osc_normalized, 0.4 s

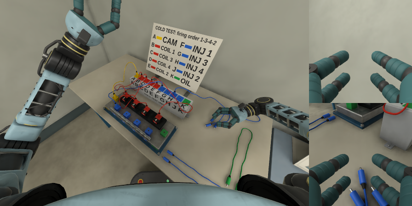R 392 -361 888, -8 89 -45, 100 9 -1, 31, tips 18 -23 131, 19 23 131, -19 23 131, -19 -23 131. L 506 102 1362, 44 -67 60, 15 -60 -78, 30, tips 19 23 131, 19 -24 131, -19 -24 131, -19 23 131. Base. Head -2 52. Camera 128 -4 1399, 61 -2 -79, -4 -100 0

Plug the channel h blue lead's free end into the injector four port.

[0.004, 0.052, -0.047, 0.082, 0.005, 0.053, 0.45, 0.000, 0.000, 0.000, 0.000, 0.000, 0.000, 0.000, 0.000, 0.000, 0.000, 0.000, 0.000, 0.002, 0.001, -0.001, 0.000, 0.000, 0.000, 0.45, 0.000, 0.000, 0.000, 0.000, 0.000, 0.000, 0.000, 0.000, 0.000, 0.000, 0.000, 0.000, 0.000, 0.000, 0.000, 0.000, 0.000]
